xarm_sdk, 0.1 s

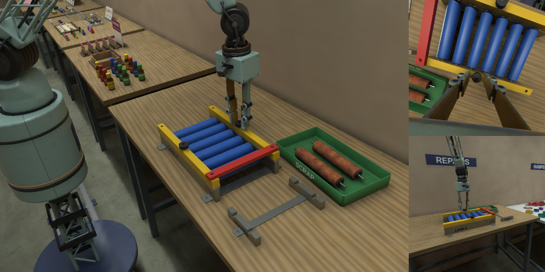R 641 -430 112, 0 0 -100, -17 99 1, 46. Base. Camera 71 -1301 715, 37 76 -54, 86 -49 -10
arm.set_servo_cartesian([641.3, -430.0, 112.4, 179.7, -0.2, -170.3])
arm.set_gripper_position(220)
base.move(0.0, 0.0, 0.0)

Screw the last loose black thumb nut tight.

arm.set_servo_cartesian([641.4, -430.2, 152.7, 179.8, -0.1, -170.3])
arm.set_gripper_position(378)
base.move(0.1, 0.1, 0.0)
